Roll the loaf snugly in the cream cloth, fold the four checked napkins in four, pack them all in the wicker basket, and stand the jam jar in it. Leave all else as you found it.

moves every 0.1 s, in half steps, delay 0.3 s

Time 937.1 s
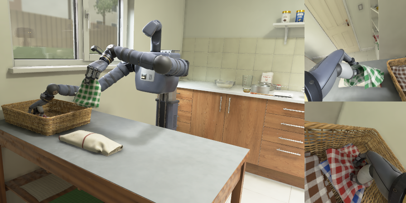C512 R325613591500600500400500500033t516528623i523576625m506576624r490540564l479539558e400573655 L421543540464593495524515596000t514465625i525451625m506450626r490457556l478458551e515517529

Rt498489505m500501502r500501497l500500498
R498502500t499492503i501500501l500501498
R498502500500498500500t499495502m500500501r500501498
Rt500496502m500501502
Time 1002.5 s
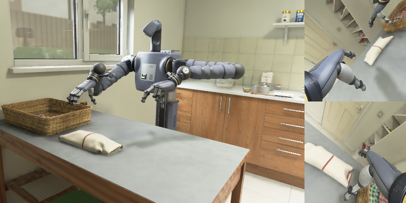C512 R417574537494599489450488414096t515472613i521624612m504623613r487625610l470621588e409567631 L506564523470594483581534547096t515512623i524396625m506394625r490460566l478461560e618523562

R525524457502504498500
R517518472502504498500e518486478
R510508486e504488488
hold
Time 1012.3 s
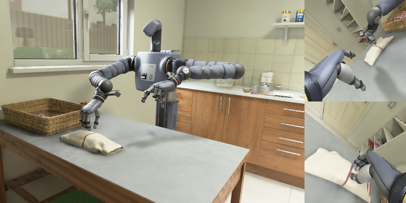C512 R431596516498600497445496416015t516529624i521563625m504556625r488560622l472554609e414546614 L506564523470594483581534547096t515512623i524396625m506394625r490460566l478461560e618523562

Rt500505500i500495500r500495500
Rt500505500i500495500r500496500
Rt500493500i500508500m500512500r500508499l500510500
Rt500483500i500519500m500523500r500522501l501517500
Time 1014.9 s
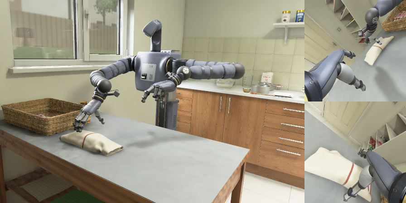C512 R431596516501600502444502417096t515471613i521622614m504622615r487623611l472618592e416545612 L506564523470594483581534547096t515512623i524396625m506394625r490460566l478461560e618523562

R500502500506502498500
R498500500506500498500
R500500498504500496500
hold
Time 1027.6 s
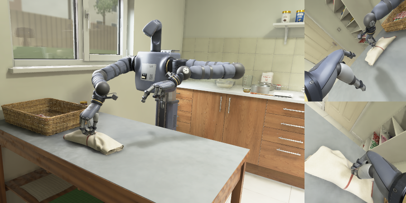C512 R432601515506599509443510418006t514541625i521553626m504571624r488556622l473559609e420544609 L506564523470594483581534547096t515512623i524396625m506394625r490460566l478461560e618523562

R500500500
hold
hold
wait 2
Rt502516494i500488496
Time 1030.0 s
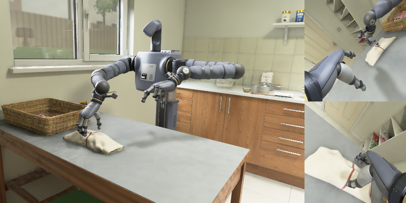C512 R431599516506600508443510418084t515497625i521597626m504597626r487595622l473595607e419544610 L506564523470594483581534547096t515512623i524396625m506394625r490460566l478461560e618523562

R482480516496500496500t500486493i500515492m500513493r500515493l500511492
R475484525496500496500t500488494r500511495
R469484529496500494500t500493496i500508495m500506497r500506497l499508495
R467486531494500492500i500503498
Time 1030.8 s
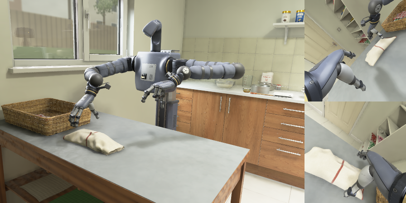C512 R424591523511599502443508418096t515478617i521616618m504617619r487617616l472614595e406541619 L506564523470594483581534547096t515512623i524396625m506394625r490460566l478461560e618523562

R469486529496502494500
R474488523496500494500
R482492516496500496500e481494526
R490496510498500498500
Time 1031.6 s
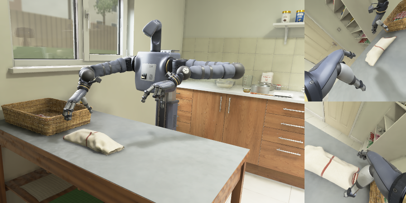C512 R412587533518598495443507418096t515477617i521616618m504617619r487617616l471614595e394541633 L506564523470594483581534547096t515512623i524396625m506394625r490460566l478461560e618523562

R504500496 L498500500 B500500497
R506500494500498500500 L494500500500502500500 B500500493
R506500494 L488500502 B500500489
R508500492500498500500 L484500502500502500500 B500500487
R514500490500496500500 L486498502500504500500 B500500484
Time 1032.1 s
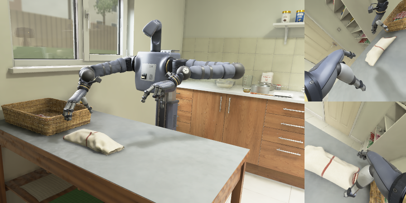C512 R413587533518598496443507418096t515477617i521616618m504617619r487617616l471614595e394541633 L506564523470594483581534547096t515512623i524396625m506394625r490460566l478461560e617523562

R520500486500494500500 L488498500 B500500482
R524500479500494500500 L490500502500502500500 B500500480
R527500475500494500500 L492500502 B500500478
R531500473500494500500 L492500502500502500500 B500500477
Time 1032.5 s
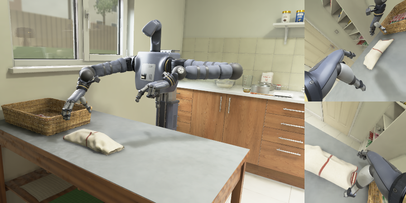C512 R410587535518598495442507419096t515477617i521616618m504617619r487617616l471614595e394541636 L498564524469594485584534542096t515512623i524396625m506394625r490460566l478461560e612523556

R531500473500492500500 B500500478
R533500471498492500500 B500500479
R535498469498492500500 B500500479
R535500471500492500500 L502500500 B500500480
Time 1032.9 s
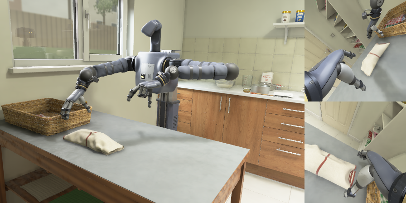C512 R408587537518598495440507420096t515477617i521616618m504617619r487617616l471614595e397541638 L487564526468594487587534535096t515512623i524396625m506394625r490460566l478461560e604523548

R531500471500492500500 L504500498 B500500482
R529500473500492500500e517492476 L506500498500498500500 B500500485
R529498475500494500500 L508498498 B500500487
R526498479500496500500 L510498498500498500500 B500500490
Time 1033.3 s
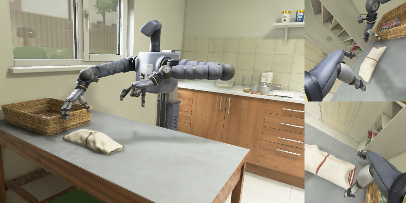C512 R408587537518598495440507420096t515477617i521616618m504617619r487617616l471614595e400542639 L479564528468594489589534529096t515512623i524396625m506394625r490460566l478461560e597523542

R522500484500496500500 L512500498500498500500 B500500494
R518500486500496500500 L514500498500496500500 B500500497
R514500488500496500500 L514500498
R510500492 L510500496500498500500
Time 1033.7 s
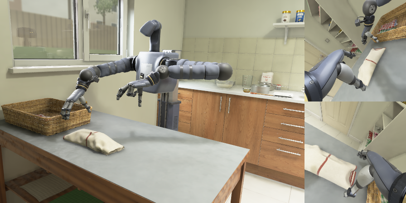C512 R409587536518598495441507420096t515477617i521616618m504617619r487617616l471614595e403540638 L476564529467594490590534527096t515512623i524396625m506394625r490460566l478461560e594523541

R508500494500498500500 L508500498500498500500
hold
hold
R500500500
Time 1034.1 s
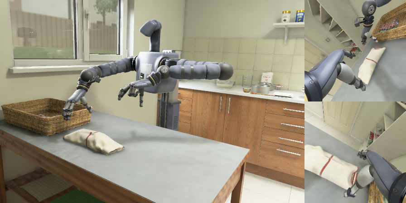C512 R412587534518598496443507418096t515477617i521616618m504617619r487617616l471614595e405541636 L478564528468594490590534528096t515512623i524396625m506394625r490460566l478461560e595523542

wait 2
R498500502
R500500500
Lt500502499i499496498m500499499
Lt501509496i499488494m500493497r500500508l500500502
Lt500516491i498481489m499485491r498483537l500497524
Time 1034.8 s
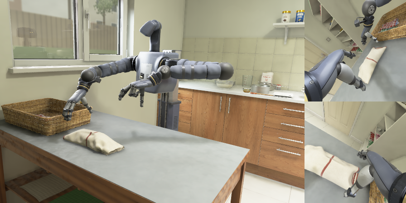C512 R412587533518598496443507418096t515477617i521616618m504617619r487617616l471614595e406541636 L478564528468594489590534529096t515512623i524396625m506394625r490460566l478461560e596522543

Lt503520486i498479485m498484488r494444547l496469544
Lt500515488i498486489m498484488r496417528l490427530
Lt500509492i499491490m499489491r500434504l491422501
Lt497503496l494450483
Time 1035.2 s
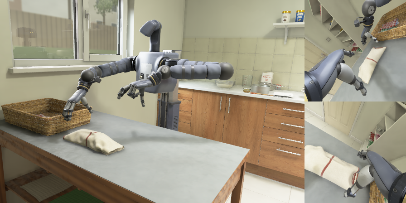C512 R412587533518598496443507418096t515477617i521616618m504617619r487617616l471614595e406541636 L478564528468594489590534529096t515524617i522384619m506383619r489454593l479461575e596523543

Lt499501499r502485492l501484488
Rr500501499 L500500500t500498502i500503503m500503503r500497500l502499499
L494506494504496498500t501491508i500512510m500512510r500504505l503505504
R500502502 L484516486508490498500t500488510i500512510m500512510r500510508
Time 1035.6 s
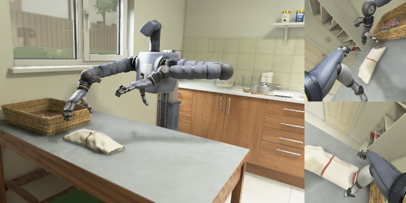C512 R412587533518598496443507418096t515477617i521616618m504617619r487617616l471614595e406541636 L478564528468594489590534529096t515536606i521371608m504370608r487377609l468380590e596523543

R498504500 L471528477512482496500t500492506i500503502m500502501r500505504l501502502
R498508500498500500500 L463536467516476494500t500503498i500502501m500502501r500502501l500499499
R498508500 L459540463520474494500t500501498i500502501m500503502r500502501l500502502
R498508500498500502500 L459540463520474494500t500499500
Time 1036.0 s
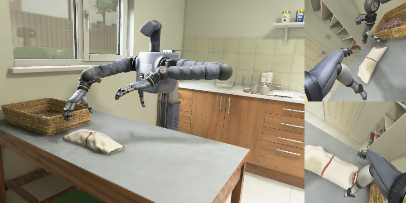C512 R412587533518598496443507418096t515477617i521616618m504617619r487618615l471614595e406541636 L476566526469595492588532535096t515527615i521381617m504380617r488380613l472384593e594523541

R498504500 L461540463518472494500
R498504500 L461540463518472494500t500495503i500502501m500501500
R498506502 L459542465520474494500t500487505i500508503m500505501
R500508500498500502500 L459540463520474494500t500498501i501500500m499500500
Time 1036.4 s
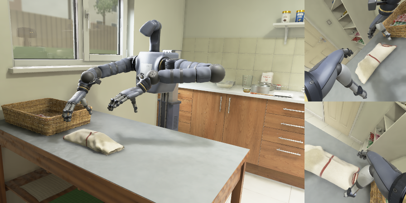C512 R412589533517598495443506418096t515477617i521616618m504617619r487618615l471614595e406542636 L467575518475597500581521555096t515526615i521383617m504382619r488382614l472385594e582525531

R498506500 L459540463518474494500t500504499m500498500
R498506502 L461540465518474494500t500506498i500496498
R498506502 L467534471516478494500e448506483
R500504500 L475524477510482496500
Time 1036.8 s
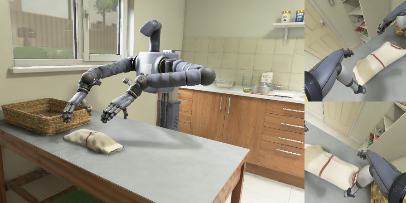C512 R412590533516598494443504418096t515477617i521616618m504617619r487618615l471614595e406543637 L459584511479597510569507572096t515519618i521386619m504384619r488382615l472386595e568528524

R502502500498500500500 L486512486504490498500
hold
L502500502500500500500
hold
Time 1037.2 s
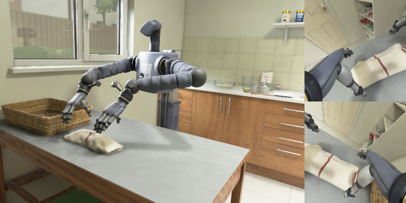C512 R411591533516598494443504418096t515477617i521616618m504617619r487618615l471614595e406543637 L452591505481597517557497582096t515524617i521384617m504382619r488382615l472386595e557530521

L500500500
R500508500 L500506500
R500518500 L500516500
R502530500 L502530500
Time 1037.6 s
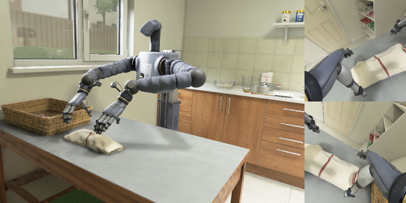C512 R411591533516598493443503418096t515477617i521616618m504617619r487618615l471614595e406543637 L453591505481597517557497582096t515524617i521384617m504382619r488382615l472386595e556530520

R504538498 L502540500
R504544498 L504546500
R504546500 L504546500
R504540500 L504542502
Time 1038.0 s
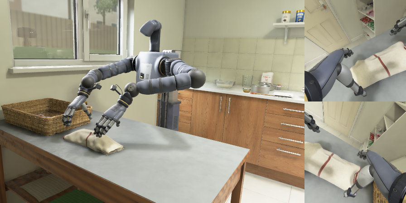C512 R412596533516598493443504418096t515477617i521616618m504617619r487618615l471614595e406545637 L453595505481597517557497582096t515524617i521384617m504382619r488382615l472386595e556531520

R502536500 L502534502
R502528500 L500526500
R502522502 L500522500
R500518502 L500518500
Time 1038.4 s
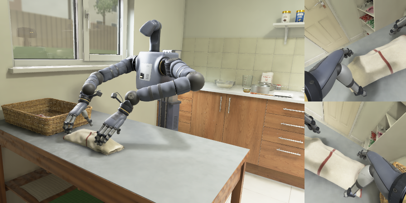C512 R412605533516598493443504418096t515477617i521616618m504617619r487618615l471614595e409550637 L453605505481597518557496582096t515524617i521384617m504382619r488382615l472386595e555535521

R498518502e502502498 L500518502
R500518500 L500518502
R500518500 L500518502
R502516502 L500516500
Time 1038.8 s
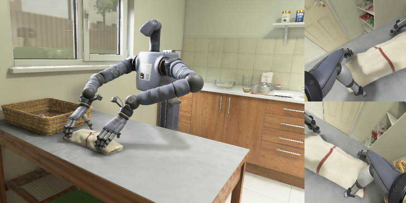C512 R413610533516598493443504418096t515477617i521616618m504617619r487618615l471614595e410553637 L453610505481597517557497582096t515524617i521384617m504382619r488382615l472386595e554537521

R500512502 L502512500
R500506500 L502506500
hold
hold
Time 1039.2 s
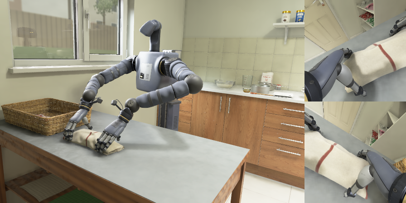C512 R413614533516598493443504418096t515477617i521616618m504617619r487618615l471614595e411554637 L453614505481597518557497582096t515524617i521384617m504382619r488382615l472386595e553538521

hold
R502500504t500505503i500495503m500494503r500495503l500496504 L500500504t500495503i500503503m500506504r500504503l500504504
R504500506 L502500508
R504500508i500495503m500495503r500495503l500495503 L504500508i500505503m500506503r500504503l500504503
R504500508i500496502m500497502r500496503l500496503 L506498508t500498501i500506503m500504502r500505503l500504503
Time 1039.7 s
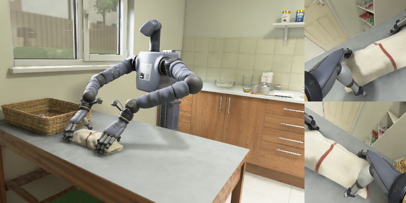C512 R413614533516598493443503418096t515477617i521616618m504617619r487618615l471614595e411554637 L454614505481597517557497582096t515524617i521384617m504382619r488382615l472386595e553538521

R506500508500498500500t500503502 L504500508
R506500508t500505502m500499500r500494503l500496503 L504500506t500499501
R506500508t500502501m500499501r500498501l500499500 L504500506t500498500m500501500r500505502l501504503
R506502508 L506500508t500492502i500504501m500503500r500506502l501505503
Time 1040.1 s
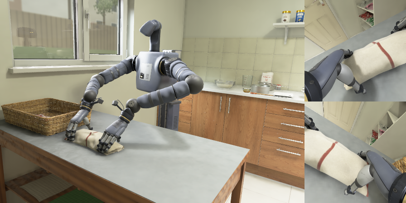C512 R414614534516598493443503418096t515482620i521610622m504610623r487612619l471608600e410555638 L455614507481597517557497582096t515518620i521390622m504390623r488388619l471391599e554539521

R504502508 L506500508t500497501i500501500m500501500r500503501l500503502
R504500508i500499501 L504500508t500494502i500503501m500502501r500503500l500501501
R504500508 L502500508t500489503i500506502m500504501
R506500508 L504500508t500487503i500507503r500501500
